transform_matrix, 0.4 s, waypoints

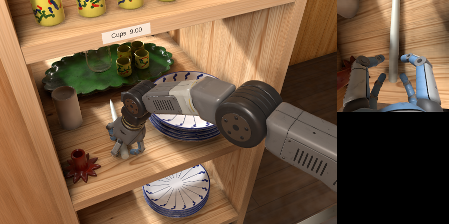R 283 -554 28, 16 -34 -93, -56 75 -36, 51, tips 0 -33 123, 32 0 123, 0 32 123, -32 0 123. Camera 446 80 745, -31 -66 -68, -91 42 0
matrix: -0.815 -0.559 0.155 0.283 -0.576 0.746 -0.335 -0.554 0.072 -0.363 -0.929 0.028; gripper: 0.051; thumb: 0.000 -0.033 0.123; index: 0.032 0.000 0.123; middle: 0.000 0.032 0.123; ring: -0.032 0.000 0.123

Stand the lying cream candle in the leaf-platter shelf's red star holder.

matrix: -0.815 -0.558 0.157 0.283 -0.575 0.745 -0.338 -0.555 0.072 -0.365 -0.928 0.024; gripper: 0.036; thumb: 0.000 -0.027 0.123; index: 0.026 0.000 0.123; middle: 0.000 0.026 0.123; ring: -0.026 0.000 0.123
